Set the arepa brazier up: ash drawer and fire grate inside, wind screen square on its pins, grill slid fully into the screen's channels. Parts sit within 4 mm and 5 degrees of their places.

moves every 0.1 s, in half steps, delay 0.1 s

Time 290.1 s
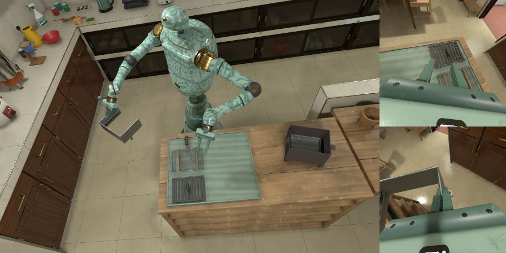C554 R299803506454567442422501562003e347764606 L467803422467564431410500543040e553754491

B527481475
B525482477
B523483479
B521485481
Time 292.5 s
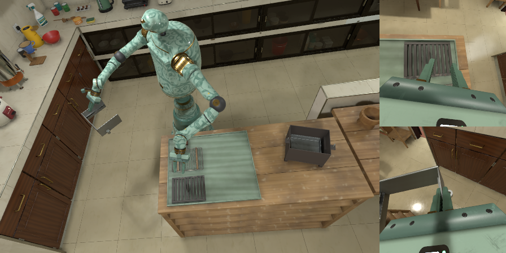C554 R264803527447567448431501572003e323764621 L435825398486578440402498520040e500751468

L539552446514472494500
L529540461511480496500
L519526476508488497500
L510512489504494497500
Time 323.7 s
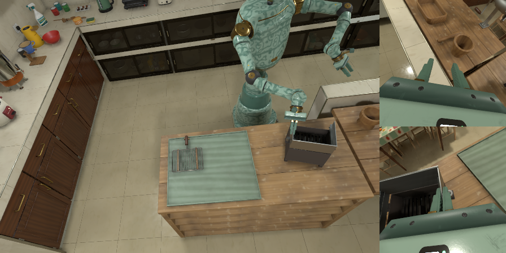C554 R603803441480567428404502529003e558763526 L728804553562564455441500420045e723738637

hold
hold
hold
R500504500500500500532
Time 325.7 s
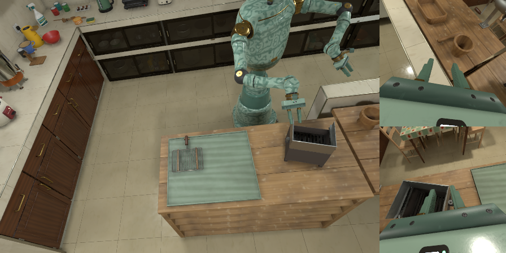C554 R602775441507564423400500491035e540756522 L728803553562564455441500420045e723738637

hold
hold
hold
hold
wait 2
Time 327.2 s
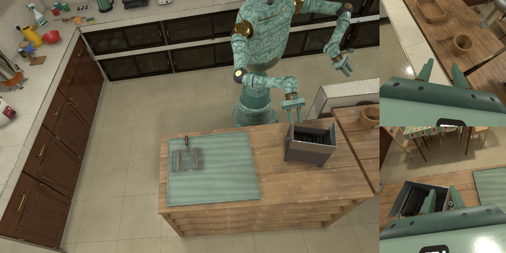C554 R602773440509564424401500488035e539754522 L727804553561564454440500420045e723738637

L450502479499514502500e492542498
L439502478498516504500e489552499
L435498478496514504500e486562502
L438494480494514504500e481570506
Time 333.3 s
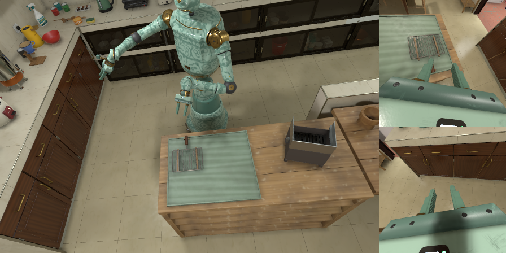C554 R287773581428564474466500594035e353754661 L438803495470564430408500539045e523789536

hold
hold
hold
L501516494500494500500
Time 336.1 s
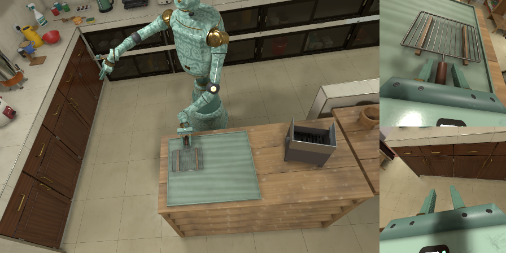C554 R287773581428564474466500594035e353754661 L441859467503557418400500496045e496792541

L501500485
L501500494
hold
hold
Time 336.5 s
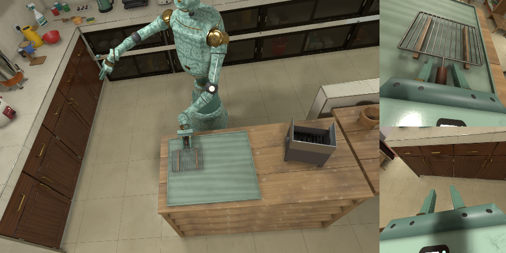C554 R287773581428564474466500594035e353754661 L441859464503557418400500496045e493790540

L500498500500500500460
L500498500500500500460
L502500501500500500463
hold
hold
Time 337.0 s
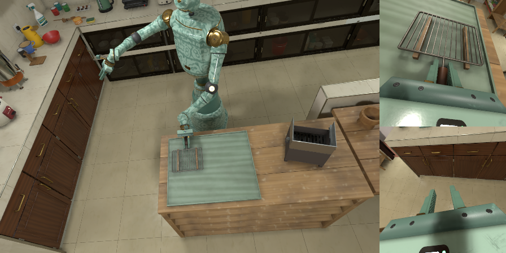C554 R287773581428564474466500594035e353754661 L441859464503557418400500496022e493790540

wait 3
L500480500
L502458501
L506428505498504499500
L511404514496510500500
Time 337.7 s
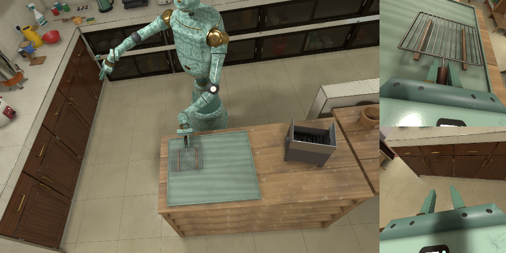C554 R287773581428564474466500594035e353754661 L440856464503558419400500496022e496791539

L515392519496516500500
L520388523497518501500
L521386526497520501500e581478478
L519388525496520500500e571470475
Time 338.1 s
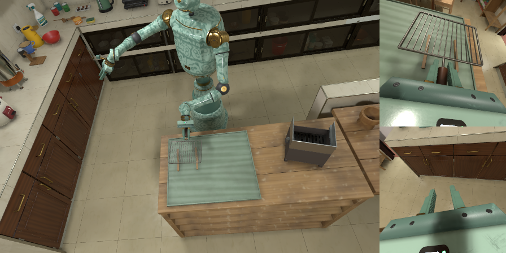C554 R287773581428564474466500594035e353754661 L443834468494558419400499507022e514790536

L519386525496520500500
L519388525497520501500
L521388526497520501500
L520388523496518500500
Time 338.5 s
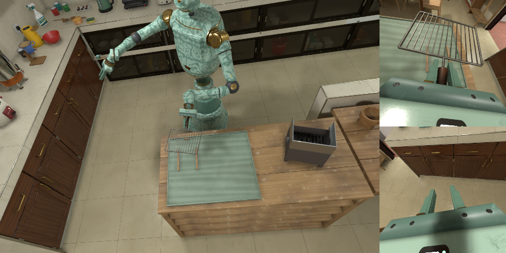C554 R287773581428564474466500594035e353754661 L447811474481558421403499522022e529783531

L518394522496518500500
L516406521497516501500
L512430515497512501500
L507452508497508501500
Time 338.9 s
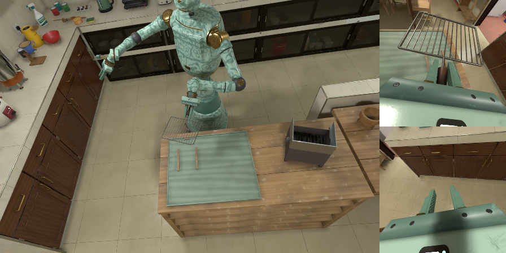C554 R287773581428564474466500594035e353754661 L451790479471558424407499535022e538774527

L503472504
L502488501
hold
hold
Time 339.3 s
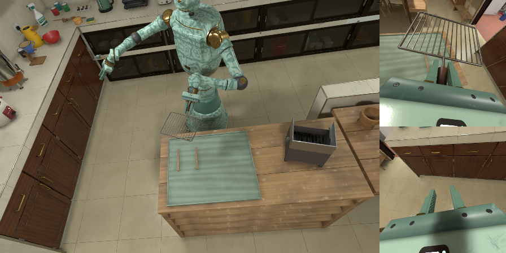C554 R287773581428564474466500594035e353754661 L452784481468558425408499539022e539771525

B499501501
B498504503
B496508506
B493512509
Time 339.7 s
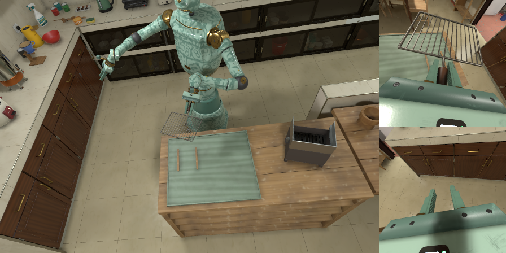C554 R288774580428564473465500594035e354754660 L454784480469558425408499538022e541771525

B490516512
L504498502496500503500 B488520515
B486523518
L502498501497500501500 B484526521
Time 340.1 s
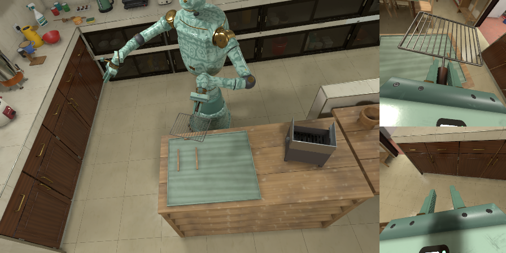C554 R299773570429564471462500592035e360754654 L468784477471557423406499535022e552771526

L502496501 B482530524
B480533526
B479536528
B478537529
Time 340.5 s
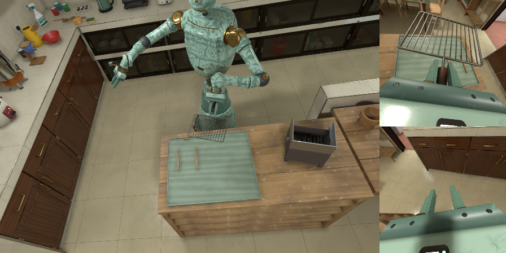C554 R320773554431564466455500589035e373754643 L495784474477557421404499528022e574771528

B476539531
B474541532
B474543534
B473544534
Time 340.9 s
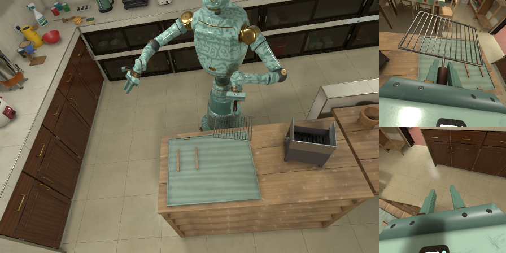C554 R347774535435564459447500585035e392754629 L529784472485557419402499518022e602771533

B473544534
B473543534
B474542534
B475542533
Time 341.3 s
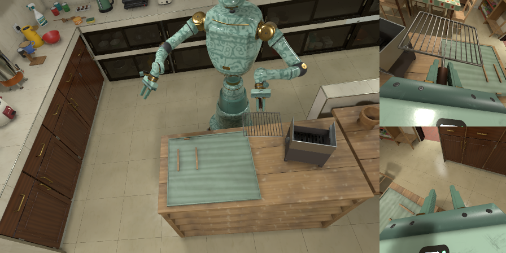C554 R380773518439564453438500579035e415754616 L568784474493557418400499508022e634771542

B475541532
B475540531
B477537530
B479535528
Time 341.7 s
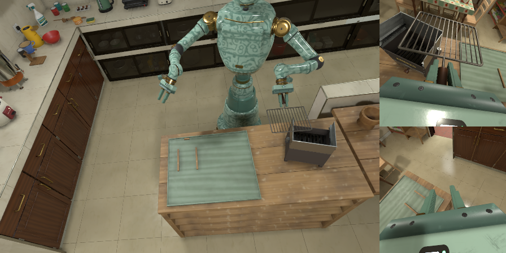C554 R412773505444564447431500573035e437754606 L603784479501557418400499499022e662771554

B480533526
B482530523
B484527521
B486523518
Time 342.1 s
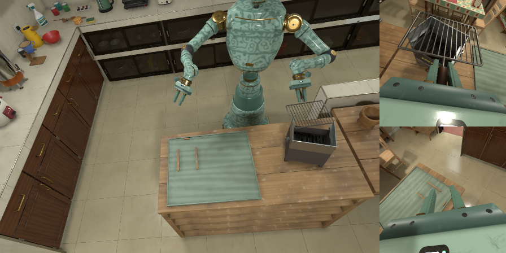C554 R437773497448564443426500567035e456754599 L630784485507557418400499491022e684771565

B488520515
B491516512
B493512509
B495507506
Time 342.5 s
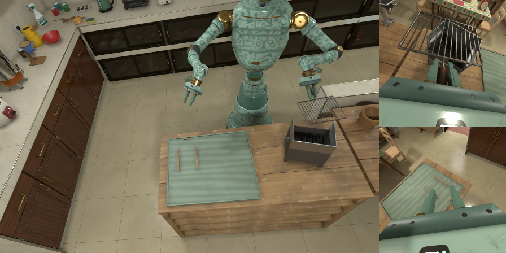C554 R452773494451564441423500564035e467754596 L645784490510557419401499487022e697771572

B498503503
hold
hold
hold
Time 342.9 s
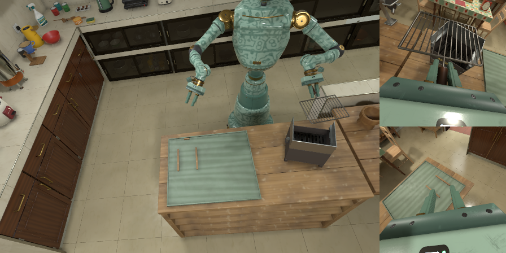C554 R454773493451564441423500563035e470754595 L647784491511557419401499486022e700771574

hold
hold
hold
hold
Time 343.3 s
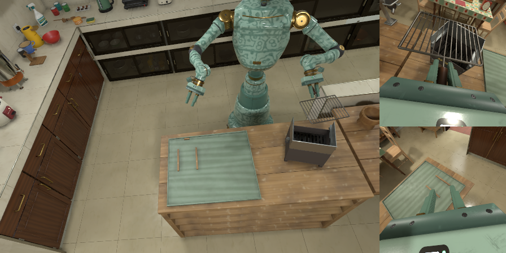C554 R455773493451564441423500563035e470754595 L647784491511557419401499486022e700771574

L502510523498506499500
L507524548497514501500
L518544567497518501500
L527562576498520499500
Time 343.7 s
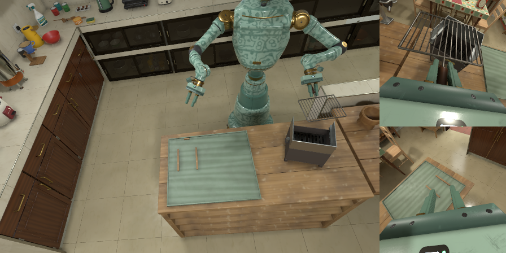C554 R454773493451564441423500563035e470754595 L648788497505556418400499493022e705768578

L530576573500524500500
L529582562500524500500
L523580547500526500500
L513574536500528500500
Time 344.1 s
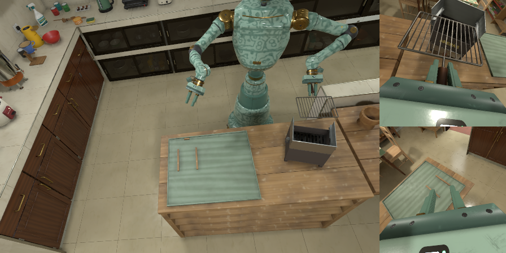C554 R454773493451564441423500563035e470754595 L654804511490556418401499511022e718749590

L501548516500522500500
L491520500498514499500
L492502494497508501500
L496498498497502501500
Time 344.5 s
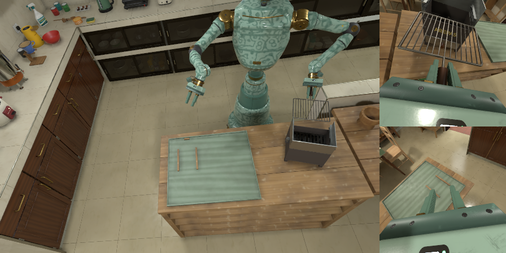C554 R454773493451564441423500563035e470754595 L654814514478556420404499526022e719745591

hold
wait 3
L498496499
hold
L498498499
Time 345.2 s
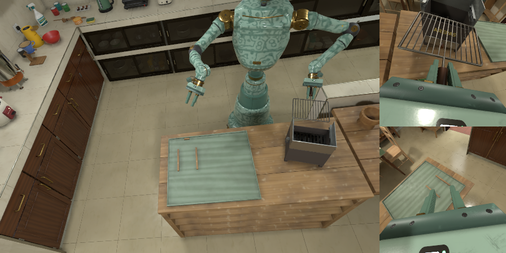C554 R454773493451564441423500563035e470754595 L654813514478556420404499526022e719745591

L498498499
hold
hold
L496496482
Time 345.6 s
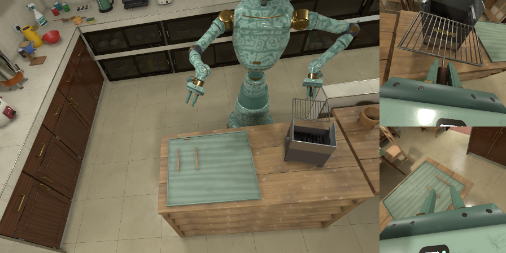C554 R454773493451564441423500563035e470754595 L654814513478556420404499526022e719746591

L493496465497500501500
L490496462
L490496466
L489496468496500500500
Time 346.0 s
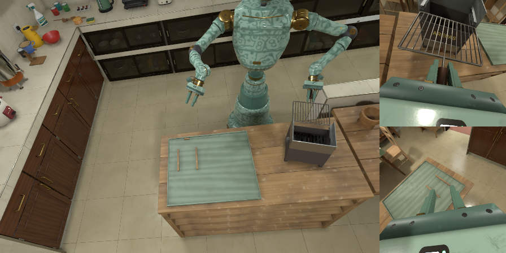C554 R454773493451564441423500563035e470754595 L653813507478556420404499527022e717751590

L489496468
L491498464
L490498457
L486496444
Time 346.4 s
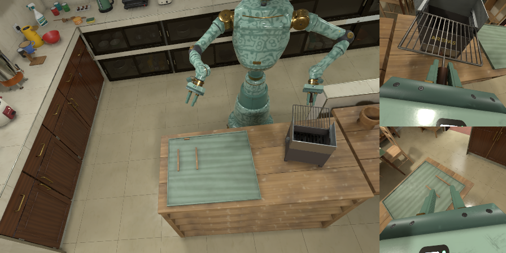C554 R454773493451564441423500563035e470754595 L650814499477556420404499527022e715757588

L480496432
L478496424
L476496419
L479496418
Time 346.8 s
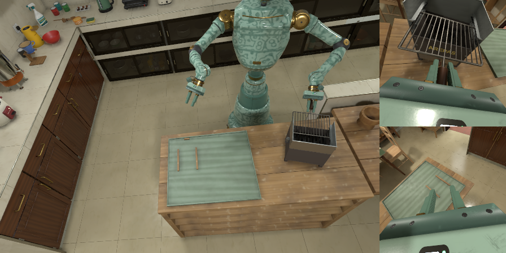C554 R454773493451564441423500563035e470754595 L646814484477556420404499527022e708764581

L480496423
L484496438
L488496453e467514472
L491496469e476512481
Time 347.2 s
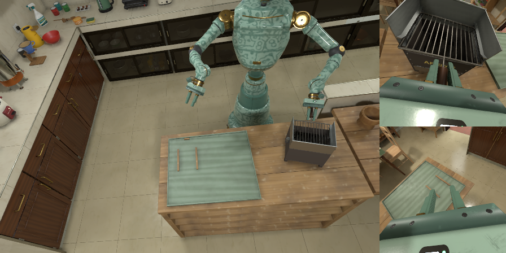C554 R454773493451564441423500563035e470754595 L642814469477556420404499527022e699768570

L495496479e484508487
L498498490
hold
hold
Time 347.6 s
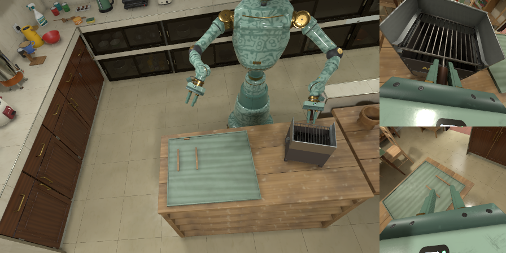C554 R454773493451564441423500563035e470754595 L641814465477556420404499527022e695770567

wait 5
L502498501500500500523
hold
hold
hold
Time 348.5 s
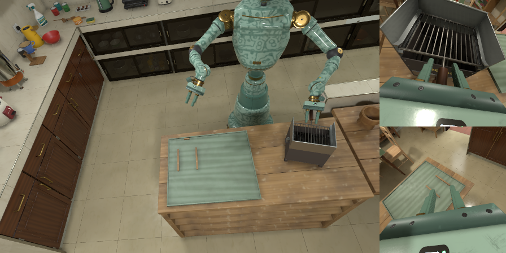C554 R454773493451564441423500563035e470754595 L641813465477556420404499527045e695769567

L501494507
L504480518
L509462531
L512446547
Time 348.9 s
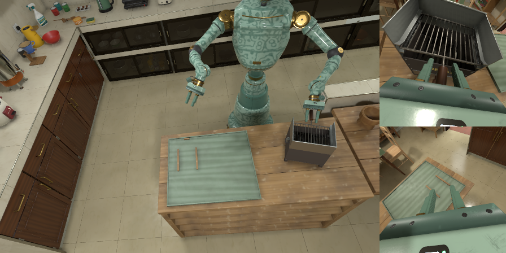C554 R454773493451564441423500563035e470754595 L642812466477556420404499526045e697769568

L516434557
L518426563
L516428562
L514432556
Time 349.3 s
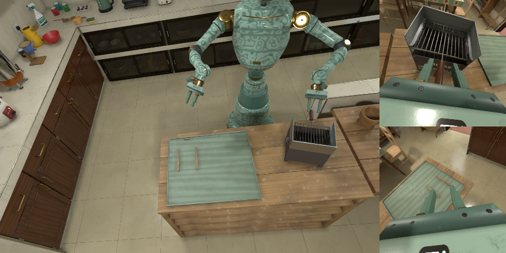C554 R454773493451564441423500563035e470754595 L645796479477555420404499526045e709756576

L512444547
L510460534
L506478519
L503490508
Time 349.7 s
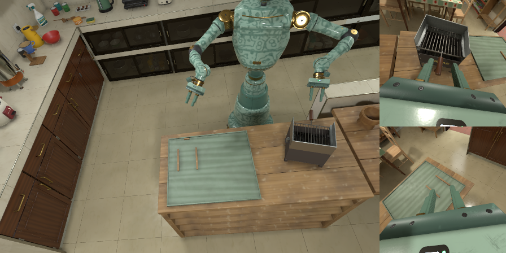C554 R454773493451564441423500563035e470754595 L647786488477555420404499527045e714747579

hold
hold
hold
hold
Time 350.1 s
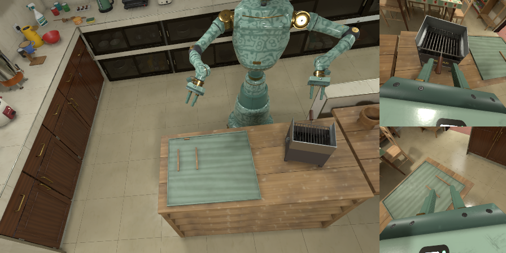C554 R454773493451564441423500563035e470754595 L648785488477555420404499527045e715746580

hold
hold
hold
hold
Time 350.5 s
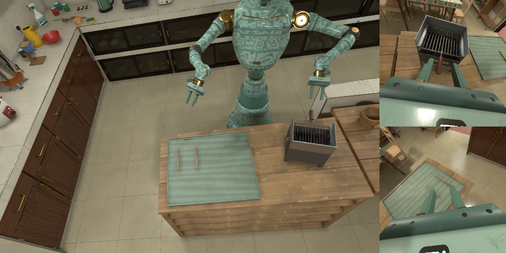C554 R454773493451564441423500563035e470754595 L648785488477555420404499527045e715746580

hold
hold
hold
hold
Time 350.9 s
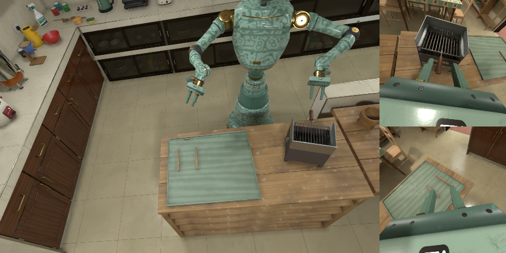C554 R454773493451564441423500563035e470754595 L648785488477555420404499527045e715746580

done
